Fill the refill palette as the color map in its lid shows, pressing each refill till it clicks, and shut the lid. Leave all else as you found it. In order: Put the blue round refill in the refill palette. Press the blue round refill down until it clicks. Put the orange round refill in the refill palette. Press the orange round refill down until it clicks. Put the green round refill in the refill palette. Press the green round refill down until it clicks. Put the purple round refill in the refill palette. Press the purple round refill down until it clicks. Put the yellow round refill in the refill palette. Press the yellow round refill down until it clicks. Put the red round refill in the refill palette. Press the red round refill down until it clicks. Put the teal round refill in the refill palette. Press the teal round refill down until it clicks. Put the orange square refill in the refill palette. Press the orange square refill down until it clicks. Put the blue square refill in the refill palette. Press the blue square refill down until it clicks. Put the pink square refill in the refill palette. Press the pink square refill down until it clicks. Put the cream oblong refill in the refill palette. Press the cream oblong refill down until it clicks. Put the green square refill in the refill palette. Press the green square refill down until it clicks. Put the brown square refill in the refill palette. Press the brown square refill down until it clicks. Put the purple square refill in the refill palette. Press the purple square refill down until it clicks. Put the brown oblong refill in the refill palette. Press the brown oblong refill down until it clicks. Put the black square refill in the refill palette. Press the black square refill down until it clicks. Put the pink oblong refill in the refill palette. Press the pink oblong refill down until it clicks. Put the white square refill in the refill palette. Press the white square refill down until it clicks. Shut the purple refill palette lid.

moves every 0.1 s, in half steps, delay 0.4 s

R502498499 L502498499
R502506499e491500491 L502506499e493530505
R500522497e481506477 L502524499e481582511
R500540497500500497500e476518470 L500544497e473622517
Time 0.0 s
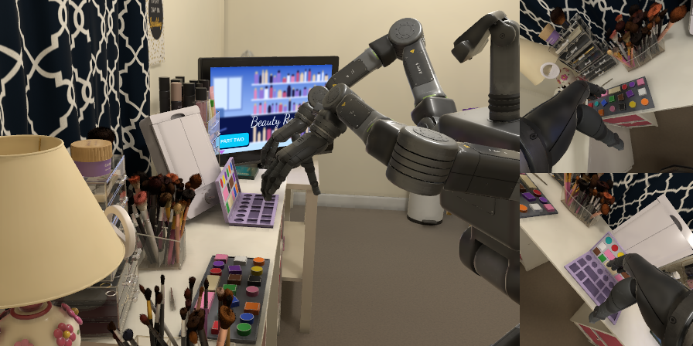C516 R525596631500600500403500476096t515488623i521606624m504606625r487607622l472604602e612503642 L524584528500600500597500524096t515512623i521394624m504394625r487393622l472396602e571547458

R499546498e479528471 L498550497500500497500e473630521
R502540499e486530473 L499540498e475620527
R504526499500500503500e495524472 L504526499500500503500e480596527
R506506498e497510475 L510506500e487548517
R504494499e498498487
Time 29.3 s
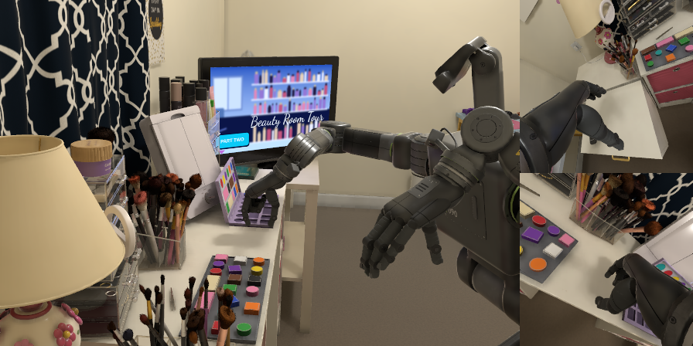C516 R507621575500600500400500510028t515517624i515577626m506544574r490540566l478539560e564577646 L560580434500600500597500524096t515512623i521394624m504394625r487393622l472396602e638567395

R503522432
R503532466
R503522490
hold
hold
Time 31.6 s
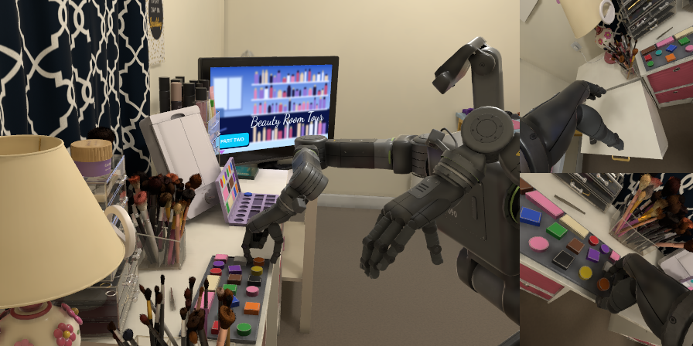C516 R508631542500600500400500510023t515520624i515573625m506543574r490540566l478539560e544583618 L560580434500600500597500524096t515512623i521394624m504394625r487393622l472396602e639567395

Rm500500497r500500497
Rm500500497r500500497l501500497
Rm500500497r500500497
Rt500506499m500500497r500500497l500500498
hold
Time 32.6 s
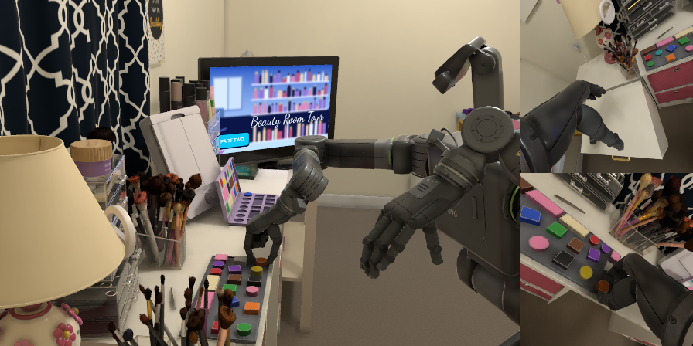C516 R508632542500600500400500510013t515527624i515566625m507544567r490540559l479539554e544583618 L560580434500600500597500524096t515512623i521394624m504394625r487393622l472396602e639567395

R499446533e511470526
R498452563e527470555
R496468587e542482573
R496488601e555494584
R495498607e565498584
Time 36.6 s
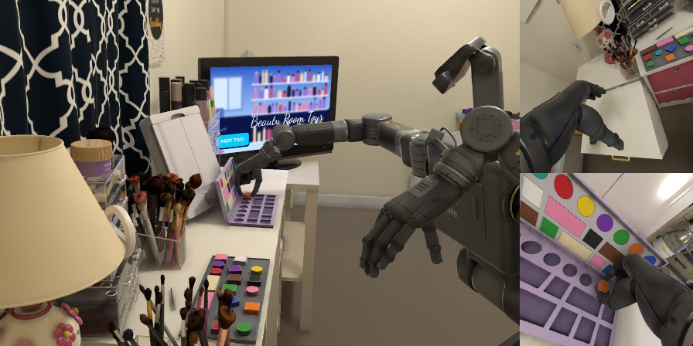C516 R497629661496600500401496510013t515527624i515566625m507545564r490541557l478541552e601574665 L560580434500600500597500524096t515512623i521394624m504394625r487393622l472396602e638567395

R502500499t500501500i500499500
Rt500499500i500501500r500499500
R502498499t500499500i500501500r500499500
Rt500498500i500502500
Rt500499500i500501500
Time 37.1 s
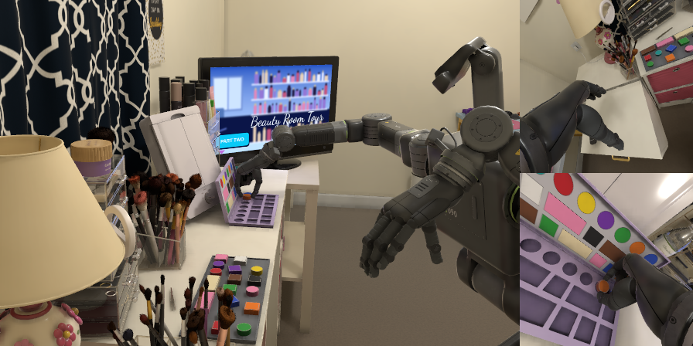C516 R497630661496600500401496510014t515527624i516566625m507545564r490542557l478541552e601574665 L560580434500600500597500524096t515512623i521394624m504394625r487393622l472396602e638567395

Rt500499500
Rt500499500m500499505r500500503l500500503
Ri500501500m500499507r500499504l500499503
Rt500499500m500499507
Rm500500502r500500502l501498503
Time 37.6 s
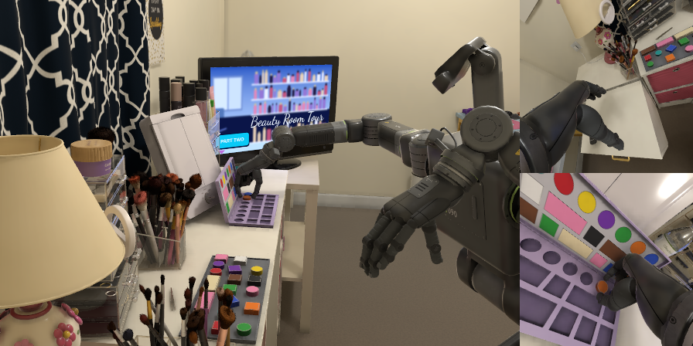C516 R497631661496600500401496510017t515525624i515569625m507545564r490541557l478541552e601574665 L560580434500600500597500524096t515512623i521394624m504394625r487393622l472396602e638567395

R502494499m500500502r500500502
R502484499m499500502r500500502l501499503
R504474499r500500502
R518480497499500496500m500500502r500500502
R531492495499500491500r500500502l500501501
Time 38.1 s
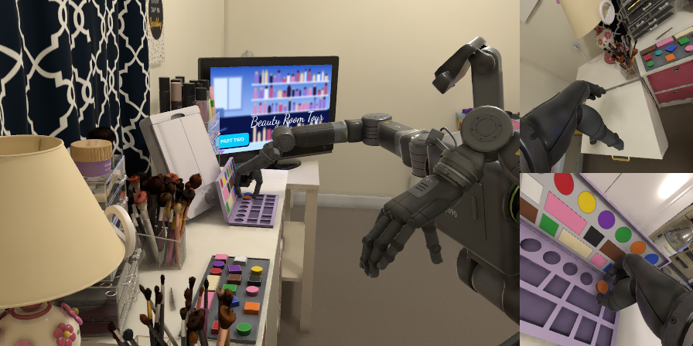C516 R497631661496600500401496510018t515524624i515570625m507543571r490540561l478539556e601574665 L560580434500600500597500524096t515512623i521394624m504394625r487393622l472396602e638567395

R527502496r500500502
R518512497
R509520499
R504524499
R504528499500500497500
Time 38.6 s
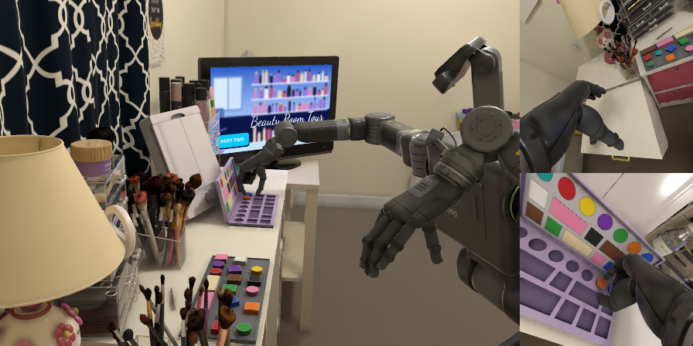C516 R501628660500600500400500510018t515524624i516570625m506543574r490540565l479539559e603573665 L560580434500600500597500524096t515512623i521394624m504394625r487393622l472396602e638567395

R506530501i499501501
R506530501
R507530503
R507530503i500502501
hold
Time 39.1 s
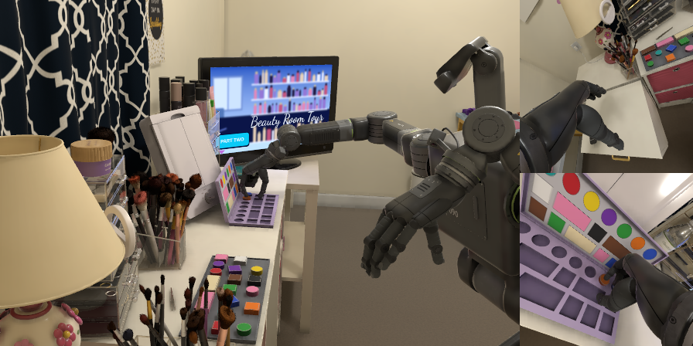C516 R502630660498600500400498510017t515524624i515569625m507543574r490540566l479539559e604572665 L560580434500600500597500524096t515512623i521394624m504394625r487393622l472396602e638567395

R507526503i500503501
R504510502e494510502
R502488499t500496500i500506501
R500462486t500492500i500511501
R498444467i500508500
R498452432t500495500i500503499
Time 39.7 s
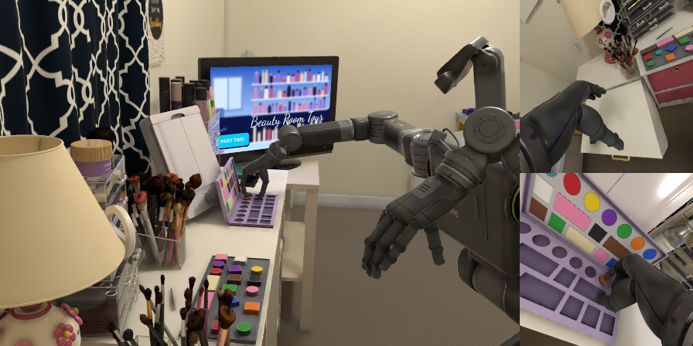C516 R502630660497600500401497510018t515524624i515570625m507543574r490540566l479539559e605572665 L561580434500600500597500524096t515512623i521394624m504394625r487393622l472396602e638567395

R500476404i500499499
R501492391497502500500
R500498390i500499500
R500498390496504501500
R500498390496506501500
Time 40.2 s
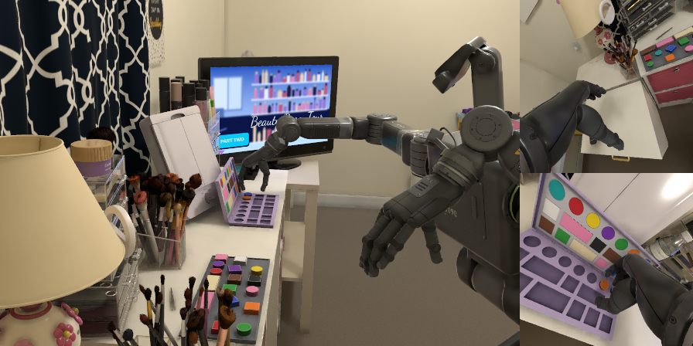C516 R502622653500600500400500510030t515516624i515580626m507543574r490540566l479539559e603573665 L560580434500600500597500524096t515512623i521394624m504394625r487393622l472396602e638567395

R500498390496506501500
R501498391496506501500
R501498391494506502500
R501498391494506502500e430504467
R500498390496506501500
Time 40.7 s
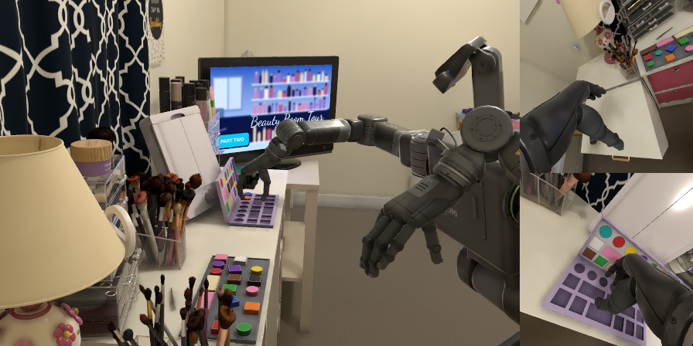C516 R502621626500600498401500512030t515515624i515578625m507543574r490540566l479539559e594574663 L560580434500600500597500524096t515512623i521394624m504394625r487393622l472396602e638567395

R501496391496506501500
R501498391496506501500
R502498393496506501500
R501498391494506502500e425504433
R501498391494506502500e428502426
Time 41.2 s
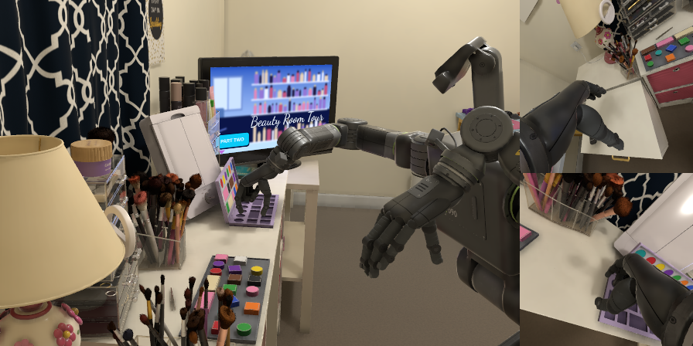C516 R502621594498600493402499519030t515515624i515578625m507543574r490540566l479539559e576576655 L560580434500600500597500524096t515512623i521394624m504394625r487393622l472396602e638567395

R499498392496506501500e431504421
R501498391496506501500e436506413
R501496391496506501500e442504409
R502498393494506502500e450506406
R502498393494506502500e456506401
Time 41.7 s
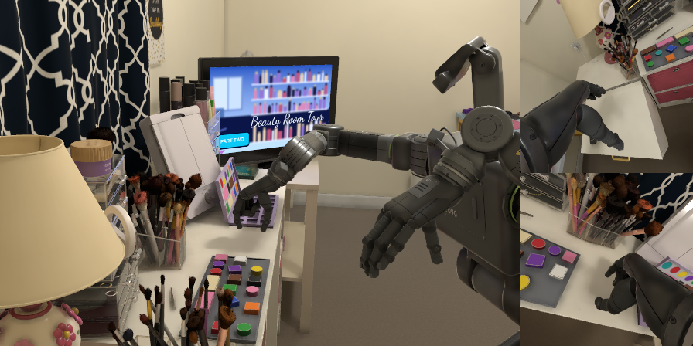C516 R502621567497599489403499524030t515515624i515578625m507543574r490540566l479539559e556578638 L560580434500600500597500524096t515512623i521394624m504394625r487393622l472396602e638567395

R502500393496506501500e462506399
R499498392496506501500e470504396
R499498392494506502500e477502396
R502496393495504503500e486500394
R502498393497504502500e492500393
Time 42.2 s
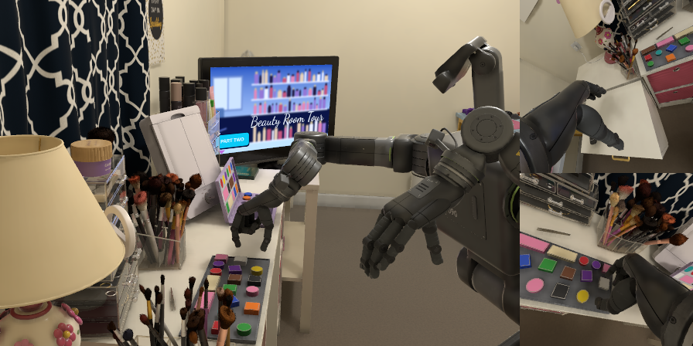C516 R502621538495599485404500529030t515515624i515578625m507543574r490540566l479539559e542579613 L560580434500600500597500524096t515512623i521394624m504394625r487393622l472396602e639567395

R501498394e499500392
R501498394e508498391
R501496394498500501500e517496392
R501498394e525490391
R500504397e531480392
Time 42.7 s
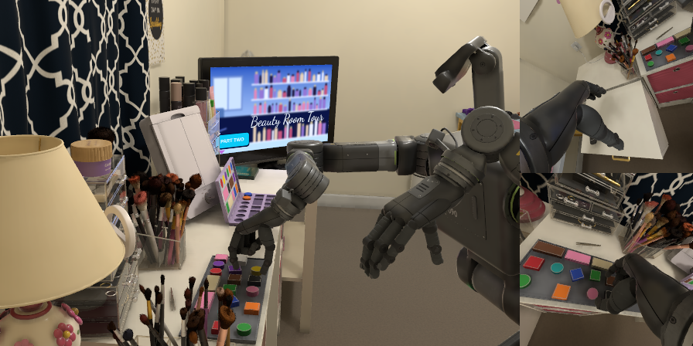C516 R502621508494598482406500534030t515515624i515578625m507543574r490540566l479539559e536580585 L560580434500600500597500524096t515512623i521394624m504394625r487393622l472396602e639567395

R500508407e537482400
R500520438
R501528470
R501520494
R501506502
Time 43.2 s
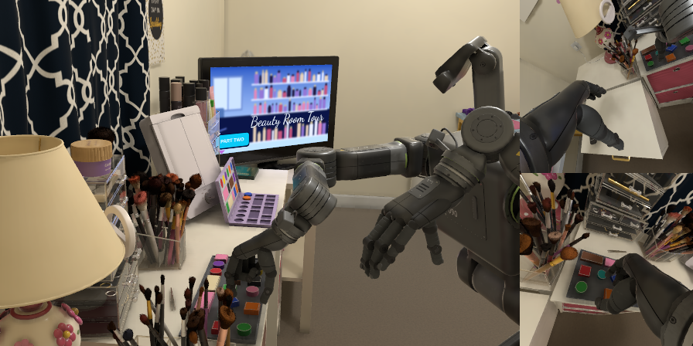C516 R501621476494598481406501535030t515515624i515578625m507543574r490540566l479539559e542577556 L560580434500600500597500524096t515512623i521394624m504394625r487393622l472396602e638567395

hold
hold
hold
hold
R501498504
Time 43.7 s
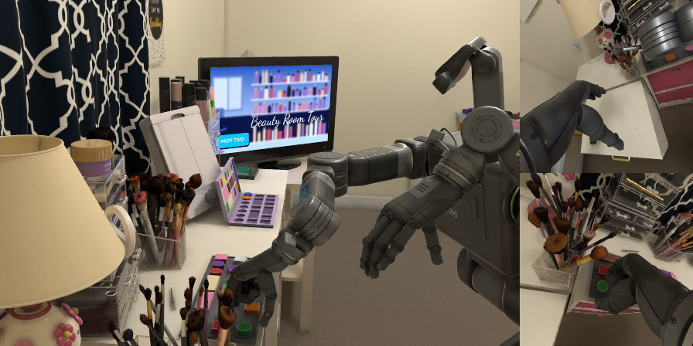C516 R501626467493598481406500535030t515515624i515578625m507543574r490540566l479539559e546578546 L560580434500600500597500524096t515512623i521394624m504394625r487393622l472396602e638567395

R500498507
R502498506
hold
hold
hold
R501510504
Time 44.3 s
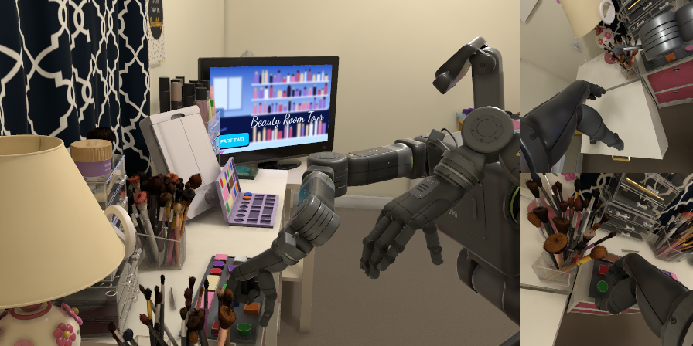C516 R501626468493598481406500535030t515515624i515578625m507543574r490540566l479539559e546578546 L560580434500600500597500524096t515512623i521394624m504394625r487393622l472396602e638567395

R501520504
R501522504
R502516503t500503500i500497500
R502508503t500508500i500492500
R501502502t500512500i500489500
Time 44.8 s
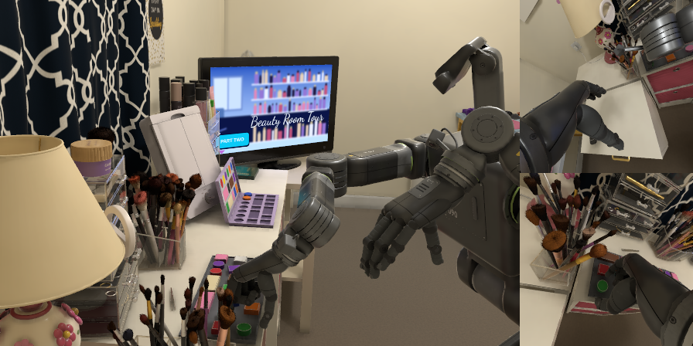C516 R501628468493598481406500535030t515515624i515578625m507543574r490540566l479539559e545579547 L560580434500600500597500524096t515512623i521394624m504394625r487393622l472396602e638567395

R501500502t500511500i500489500
Rt500501500i500498500
Rt501505499i501494499m500500498r500500498l500500498
Rt501506498m500500497r500500497
R501494504i501493499m500500497r500500497l501500497
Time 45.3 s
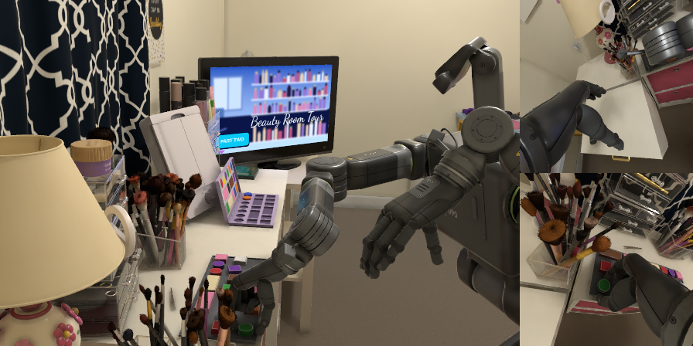C516 R501632468493598481406500535017t515525624i515569625m507543574r490540566l479539559e546581547 L560580434500600500597500524096t515512623i521394624m504394625r487393622l472396602e638567395

R501478512t500506499m500500497r500500497
R501460522m500500497r500500497l501501498
R502446548m500500497r500500497l500500498e479470547
R505442575m500500497r500500497l500500498e469468574
R504448595e469474591
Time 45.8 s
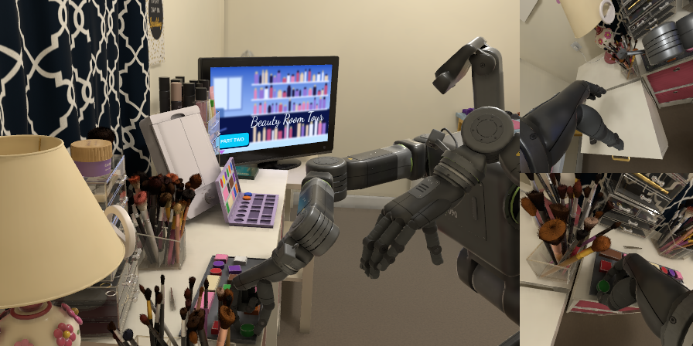C516 R502631468493598481406500535013t515527624i515566625m507543571r490540563l479539557e546582547 L560580434500600500597500524096t515512623i521394624m504394625r487393622l472396602e638567395

R504462603503500500500m500500497r500501498l500501498e474482595
R502466606506498501500e481482597
R505474607507494500500e488488600
R503474608506492501500t501506499m500501499r500501499l500501500e494488602
R505478610507492503500e502488602
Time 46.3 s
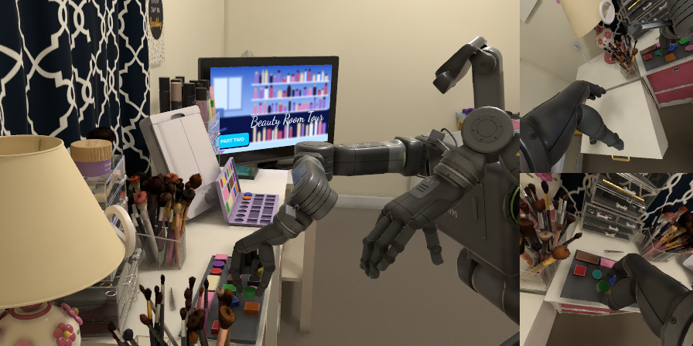C516 R502618485493598481406500535013t515527624i516566625m507543567r490540559l479540554e539575562 L560580434500600500597500524096t515512623i521394624m504394625r487393622l472396602e638567395

R503482611508492501500e509490602
R503482608508490501500e516492602
R502484609507490500500e523494604
R502486609506490501500e532496603
R502488609506492501500e539498603
